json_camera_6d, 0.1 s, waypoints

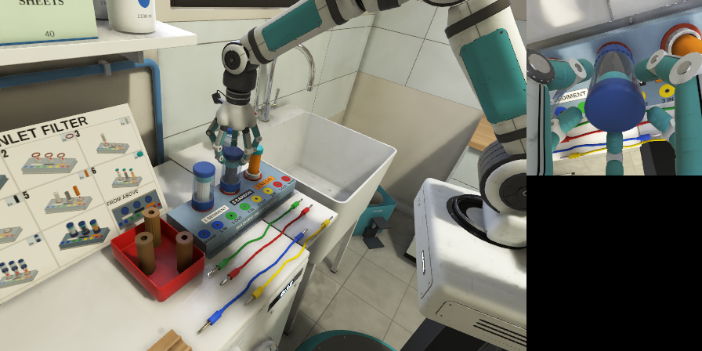R -82 -61 830, -14 81 57, 95 27 -16, 69, tips 0 -43 146, 40 -13 146, 25 34 146, -24 35 146, -40 -12 146. Base. Camera 599, 14 -81 -57
{"arm": {"position": [-0.082, -0.061, 0.830], "rotation": [0.286, -0.518, 0.806, 0.949, 0.272, -0.162], "gripper": 0.069, "thumb": [0.000, -0.043, 0.146], "index": [0.040, -0.013, 0.146], "middle": [0.025, 0.034, 0.146], "ring": [-0.024, 0.035, 0.146], "little": [-0.040, -0.012, 0.146]}, "base": [0.000, 0.000, 0.000]}

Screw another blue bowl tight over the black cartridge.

{"arm": {"position": [-0.082, -0.062, 0.830], "rotation": [-0.008, -0.576, 0.817, 0.991, 0.105, 0.084], "gripper": 0.071, "thumb": [0.000, -0.043, 0.146], "index": [0.041, -0.013, 0.146], "middle": [0.026, 0.036, 0.146], "ring": [-0.026, 0.036, 0.146], "little": [-0.042, -0.013, 0.146]}, "base": [0.001, 0.001, 0.000]}
